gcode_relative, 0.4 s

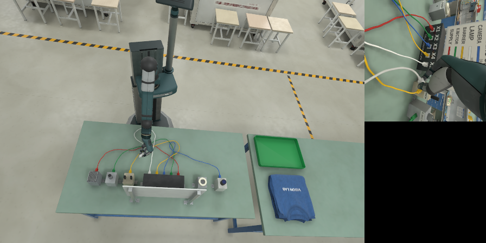R 582 -179 945, 18 -59 -78, 88 46 -15, 1, tips 14 35 124, 16 58 126, 6 45 62. Base. Camera 1079 -236 2248, -45 26 -85, 29 95 14

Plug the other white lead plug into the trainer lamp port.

G91 G1 X34.8 Y107.0 Z-0.2 A-0.6 B0.6 C12.3 S0.0
